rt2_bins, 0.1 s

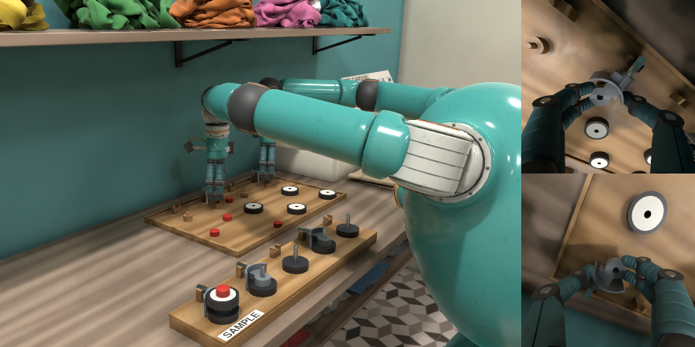R 593 -203 52, 0 0 -100, -39 92 0, 34, tips 0 -26 145, 12 25 146, -12 26 147. L 628 6 51, 0 0 -100, 40 -92 0, 33, tips 0 25 145, 12 -25 146, -12 -25 146. Base. Camera -27 983 468, 46 -84 -30, -88 -48 1

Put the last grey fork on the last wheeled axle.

0 117 138 136 128 128 128 217 128 128 128 128 128 128 128 128 128 117 137 136 128 128 128 218 128 128 128 128 128 128 128 128 128 128 128 128
